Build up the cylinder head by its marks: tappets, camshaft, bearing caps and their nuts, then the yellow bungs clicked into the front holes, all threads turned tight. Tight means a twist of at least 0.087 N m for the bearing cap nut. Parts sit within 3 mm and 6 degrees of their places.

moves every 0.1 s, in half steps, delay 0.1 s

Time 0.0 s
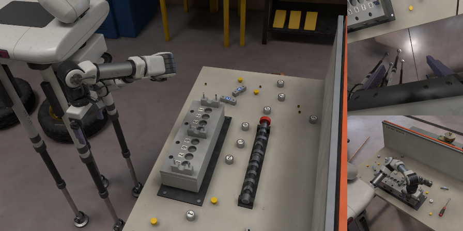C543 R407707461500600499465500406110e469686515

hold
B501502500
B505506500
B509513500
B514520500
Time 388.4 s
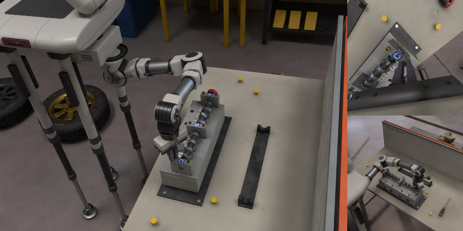C543 R471751459500600500421500439009e498709545

R500500500500500500510
hold
hold
hold
R500496500
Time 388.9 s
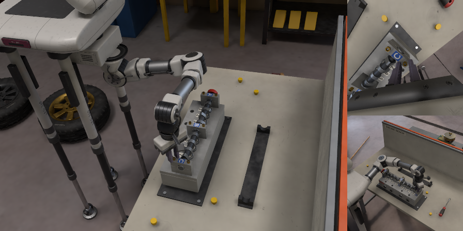C543 R471751459500600500421500439019e498709545

R502482499
R506466498500490500500e491458504
R516460494500464500500e486442507
R527462489500440500500e486452504
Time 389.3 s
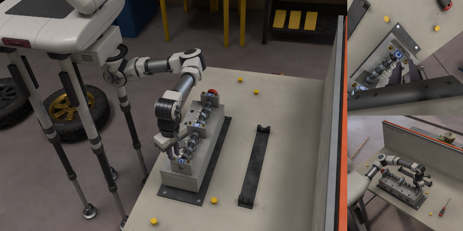C543 R472746459500600500425500434019e497706545

R539478483500430500500
R545498482500428500500
R542518484500426500500
R534530487499434498500
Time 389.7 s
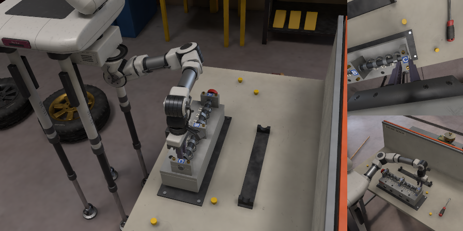C543 R479742456499600500461500408019e495699545

R521536491499460498500
R507534496500484500500
R503524501
R500512500
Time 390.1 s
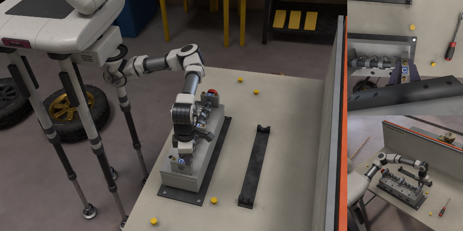C543 R484750454499600500493500400019e495700544

R500504500499500498500
hold
hold
R500500500500500500481
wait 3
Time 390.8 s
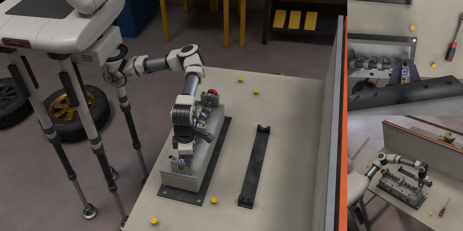C543 R484751454500600500493500400019e495701545

hold
hold
R500500500500506500500
R500500500500524500500
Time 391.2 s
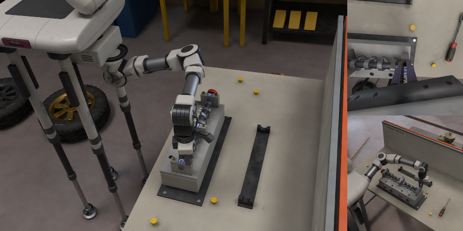C543 R484751454500600500493500400009e495701545

R500500500500538500500
R500500500500500500500
hold
hold
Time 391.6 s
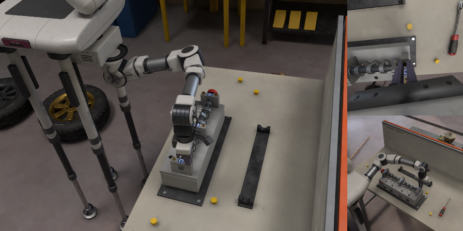C543 R484751454500600500482500402009e496702545

hold
hold
R500500500500498500510
hold
hold
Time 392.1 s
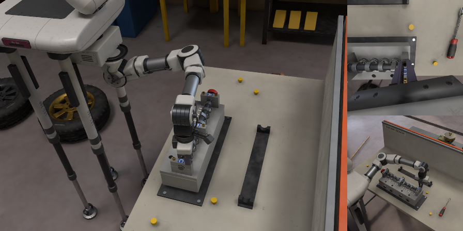C543 R484751454500600499486499401012e496701545

hold
hold
R500490500
R502474499500500500525
R519466485500496500500
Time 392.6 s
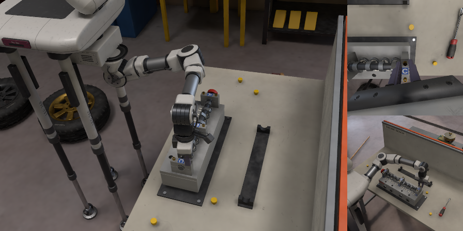C543 R484750454500600500487500401026e495701545

R546472464500490500500
R569488449500484500500
R578504441500482500500
R571534448502484499500
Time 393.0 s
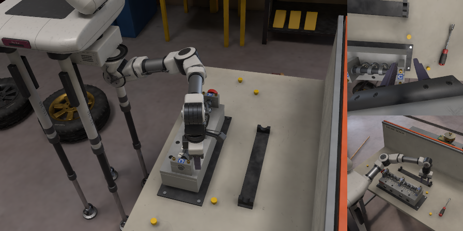C543 R495745446500600499495499400044e493700538

R551568461502484499500
R530596477499482498500
R513606491499482498500
R503606501499484498500
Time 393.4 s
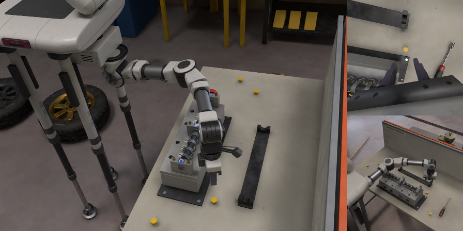C543 R505760439500600500508500400044e491708529

R498604501500484500500
R500586500500488500500
R499562498
R498536501
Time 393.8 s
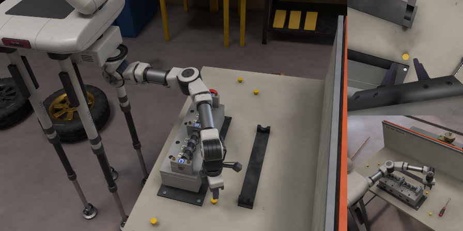C543 R505780439500600500517500402044e493718529

R498518501
R500508500
hold
hold
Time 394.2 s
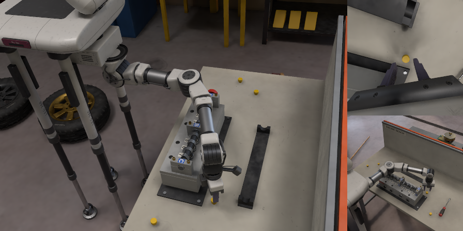C543 R505784439500600500517500402044e493720530

R500502500
R500510500
R499522498
R499530498
R499532498
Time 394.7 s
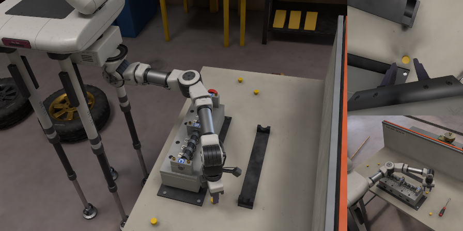C543 R505786439500600500517500402044e493721529

R500528500
R500522500
R500512500
hold
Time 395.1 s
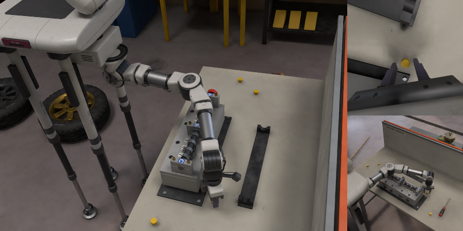C543 R505792439500600500517500402044e493724529

hold
R500498500500500500468
hold
hold
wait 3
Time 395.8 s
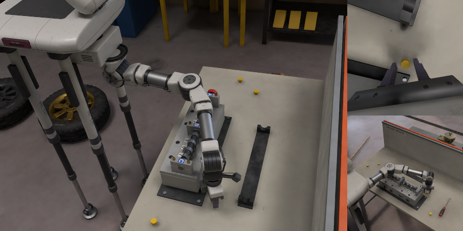C543 R504792439500600500517500402044e493725529

hold
hold
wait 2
R500498500
R500484500
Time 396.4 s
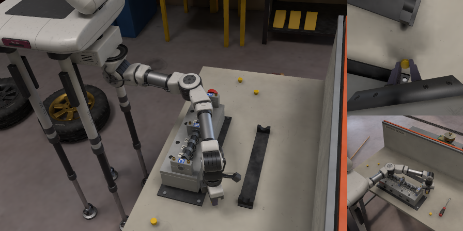C543 R504792439500600500517500402022e493725529

R500462500
R498432501
R498410504500502500500
R491394511500506500500
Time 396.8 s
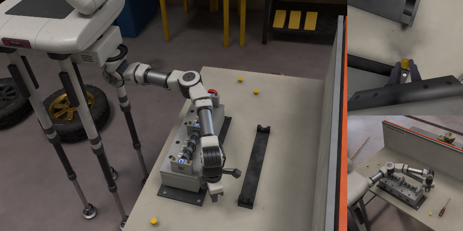C543 R504784439500600500517500402022e493721529

R482392517500508500500
R475392524500508500500
R471396532501510502500
R462402540501510502500
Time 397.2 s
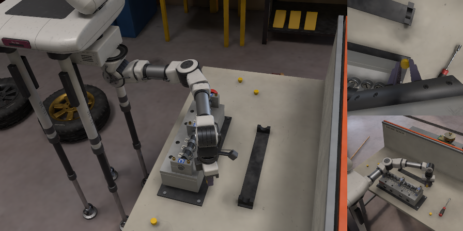C543 R501762442500600499512499401022e493709533

R453414548501510502500
R439436560500510500500
R430458571500508500500
R422480578501508502500
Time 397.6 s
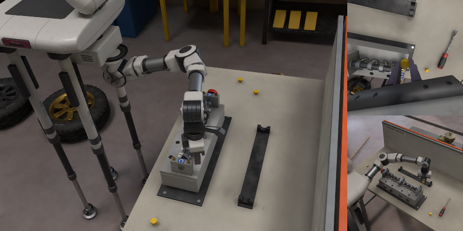C543 R492745451500600499506499400022e494698543

R421496579501510502500
R422516578501510502500
R430534571501510502500
R450564548501508502500
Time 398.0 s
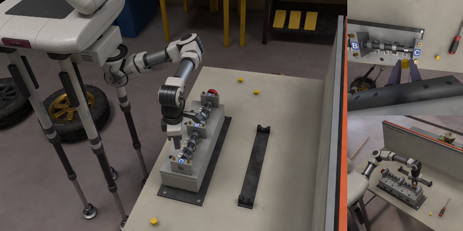C543 R474742469501600499498499400022e496695557

R472588523501508502500
R489584509501506502500
R498560504500504500500
R500534500500502500500
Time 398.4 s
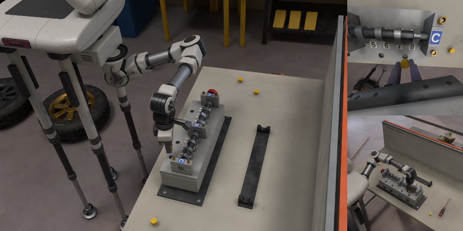C543 R467758476500600500492500400023e499701561

R500516500
R501506497
hold
R500500500
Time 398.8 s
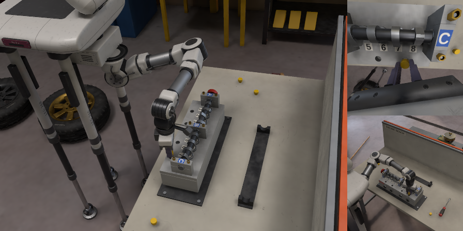C543 R467762476500600500491500400023e500704561

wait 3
R500502500
R500506500
R500510500
R500512500
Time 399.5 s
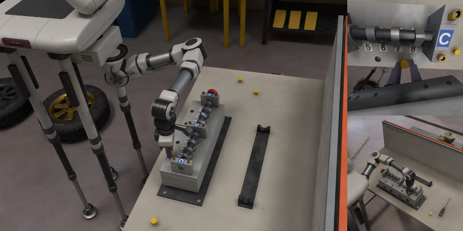C543 R467763476500600500491500400023e500704561

R500512500
R500512500
R500512500
hold
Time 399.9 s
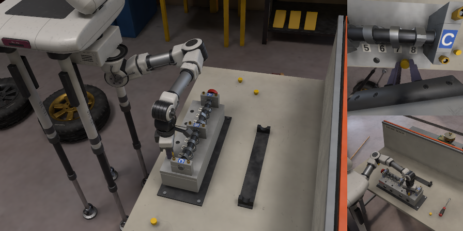C543 R467765476500600500491500400023e500705561

hold
R500516500
R500524500
R500530500
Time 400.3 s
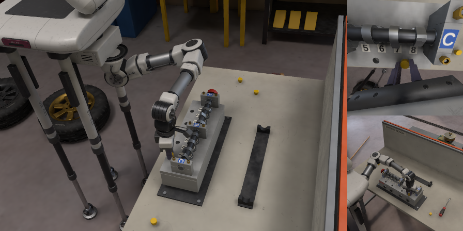C543 R467765476500600500491500400023e500705561

R500536500
hold
hold
R500520500
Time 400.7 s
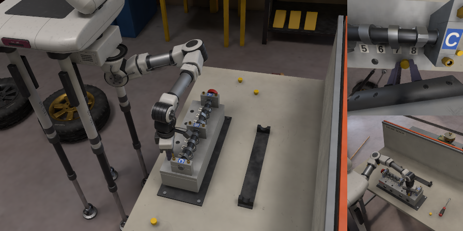C543 R467767476501600500491500400023e500706560

R500512500
R500506500
R500500500
R500498500
hold
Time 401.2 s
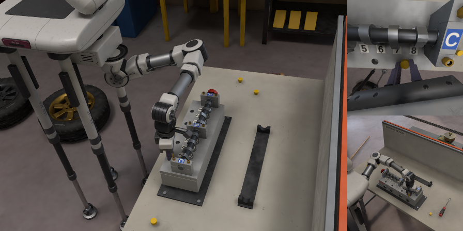C543 R467767476500600500491500400023e500706561

hold
R500498500500500500512
hold
hold
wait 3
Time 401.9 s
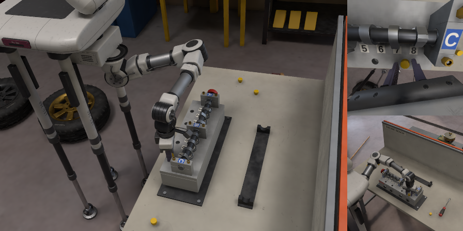C543 R467766476500600500491500400034e500705561

R500492500
R500474500
R500448500
R499422498
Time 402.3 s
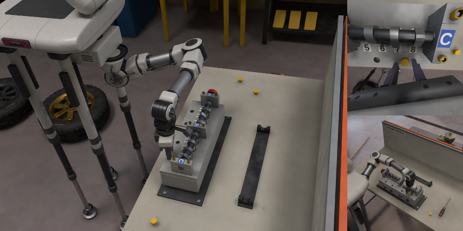C543 R467762476500600500491500400035e500704561

R493414478500500500510
R482426447
R471454421
R464488404
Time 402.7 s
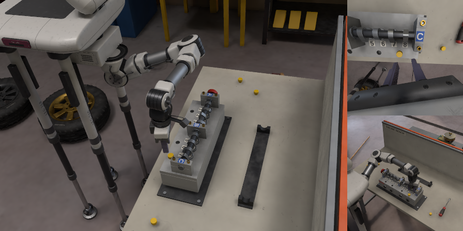C543 R464746469500600500491500400035e497697556

R463522402
R464546406500500500500
R468564413
R470576419
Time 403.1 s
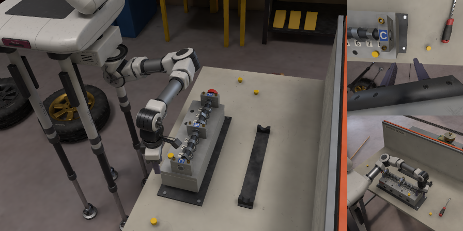C543 R457749451500600501491501400045e491698535

R472582425
R473582427
R473582427
R474582428
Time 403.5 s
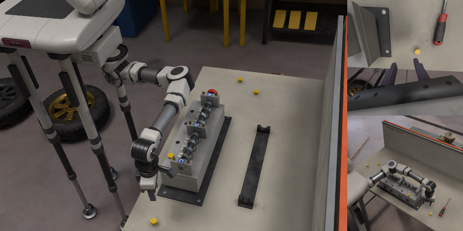C543 R452765434500600501491501400045e484707519

R479574444
R489560469
R498542489
R501524497
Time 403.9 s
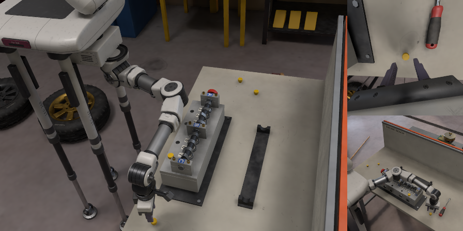C543 R447782422500600501491501400045e477716508

R500512500
hold
hold
hold
R500512500
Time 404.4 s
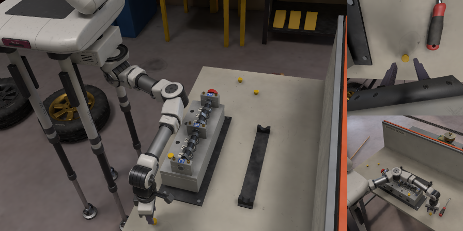C543 R447784422500600500491500400045e477718508

R499524498
R499530498
R499530498
R499528498
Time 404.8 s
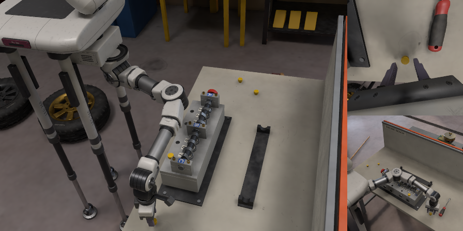C543 R447787422500600500491500400045e477720507

R500524500
hold
hold
R500500500
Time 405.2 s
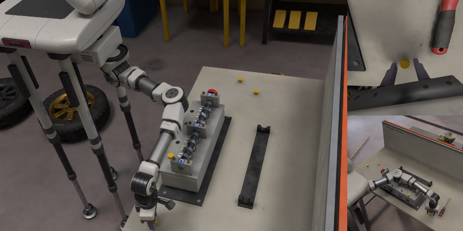C543 R447793422500600500491500400045e477722507

hold
R500500500500500500468
hold
hold
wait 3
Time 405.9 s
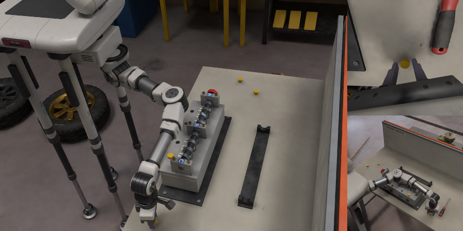C543 R447793422500600500491500400030e477722507

hold
hold
R500498500
R500484500
R502464503
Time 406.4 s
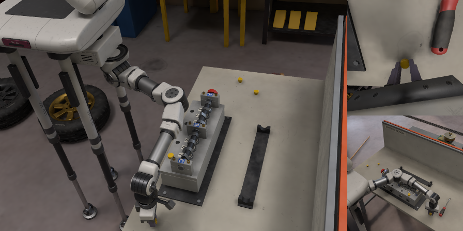C543 R447792422500600500491500400023e477722507

R509442521
R515428540
R521418553
R524416561
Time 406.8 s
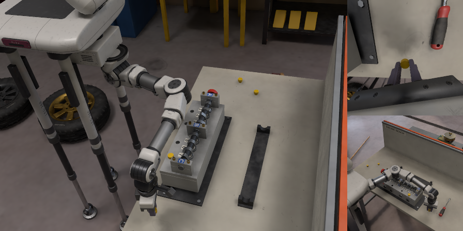C543 R449781426500600500491500400023e480716511

R523414564
R523412564
R523412564e522444562
R525414563
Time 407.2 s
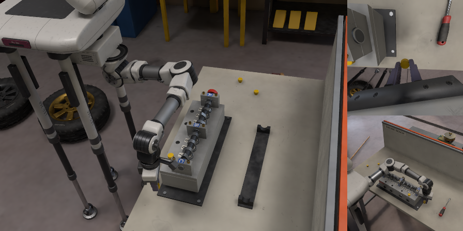C543 R454763439500600500491500400023e487705524

R525416563
R526422567
R530444581
R535474592
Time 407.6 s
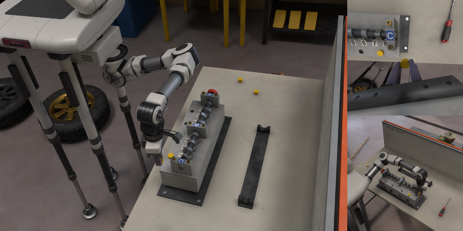C543 R459743455500600500491500400023e491695538

R537508595
R536532594
R535546592
R534550590
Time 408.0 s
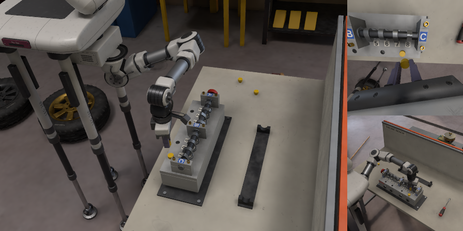C543 R467746476500600500491500400023e496695559

R532550587
R529550579
R520548552
R509542521
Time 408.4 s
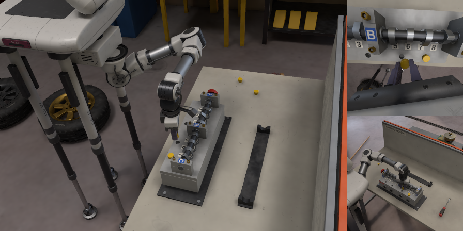C543 R473757494500600500491500400023e499701579

R501528504500502500500
R500514500
hold
R500502500
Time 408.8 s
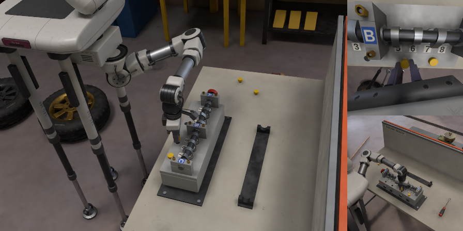C543 R474762495500600500490500400023e500705582

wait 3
R500502500
R500506500
R497510499
R497510499
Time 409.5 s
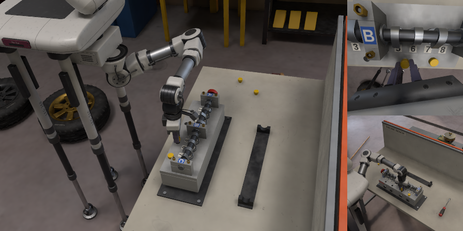C543 R474763495500600500490500400023e500705582

R500510500
R500512500
R500510500
hold
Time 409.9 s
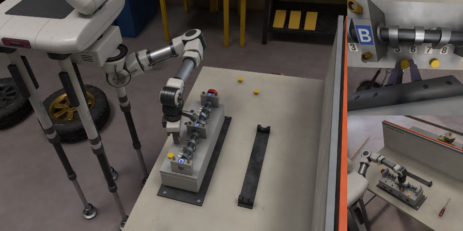C543 R473765495500600500490500400023e500706582

hold
R500516500
R500524500
R500528500
R500534500
